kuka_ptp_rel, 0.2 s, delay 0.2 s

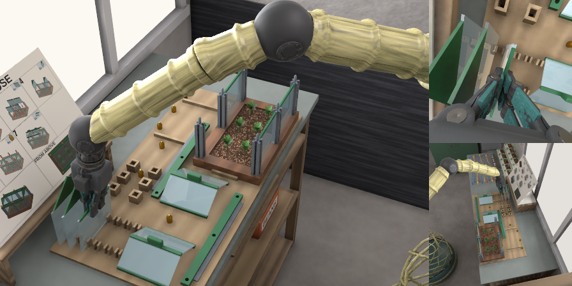R joints 115 -13 -10 63 16 -49 115, 975 -134 117, 9 -4 -100, -89 45 -9, 3. Torso joints 635. Camera 701 896 1188, -2 -76 -65, -100 3 -1

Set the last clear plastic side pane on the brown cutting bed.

PTP_REL {A1 1.91, A2 0.00, A3 0.10, A4 0.55, A5 0.00, A6 -1.39, A7 -0.35}
GRIP(0.0)
